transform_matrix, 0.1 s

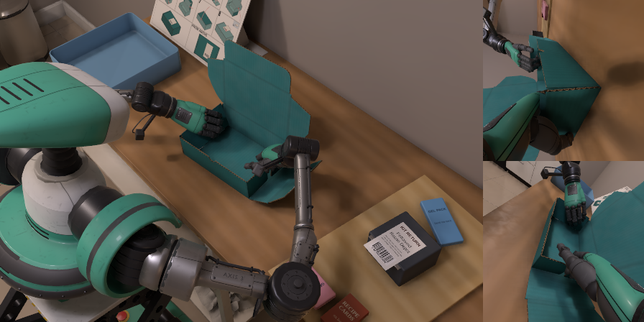R 506 -167 55, -1 -5 -100, 28 96 -6, 0, tips 65 96 80, 22 73 101, 5 76 107, -13 70 102, -31 63 88. L 541 115 31, 70 2 -71, -5 100 -1, 30, tips 15 -28 124, 21 -74 125, 4 -70 126, -13 -66 122, -28 -68 110. Base. Camera -132 -768 1157, 43 49 -76, 70 -71 -6
right matrix: -0.960 0.281 -0.014 0.506 0.281 0.958 -0.054 -0.167 -0.001 -0.056 -0.998 0.055; gripper: 0.000; thumb: 0.065 0.096 0.080; index: 0.022 0.073 0.101; middle: 0.005 0.076 0.107; ring: -0.013 0.070 0.102; little: -0.031 0.063 0.088
left matrix: -0.713 -0.045 0.699 0.541 -0.039 0.999 0.025 0.115 -0.700 -0.010 -0.714 0.031; gripper: 0.030; thumb: 0.015 -0.028 0.124; index: 0.021 -0.074 0.125; middle: 0.004 -0.070 0.126; ring: -0.013 -0.066 0.122; little: -0.028 -0.068 0.110
base: 0.000 0.000 0.000

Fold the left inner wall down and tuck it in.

right matrix: -0.960 0.281 -0.020 0.506 0.281 0.957 -0.063 -0.168 0.001 -0.066 -0.998 0.052; thumb: 0.064 0.096 0.080; index: 0.023 0.073 0.101; ring: -0.013 0.071 0.102; little: -0.031 0.063 0.087
left matrix: -0.713 -0.046 0.699 0.542 -0.039 0.999 0.025 0.115 -0.700 -0.009 -0.714 0.033; gripper: 0.027; thumb: 0.015 -0.032 0.124; index: 0.021 -0.076 0.125; ring: -0.013 -0.061 0.122; little: -0.028 -0.062 0.109
base: 0.000 0.000 0.001
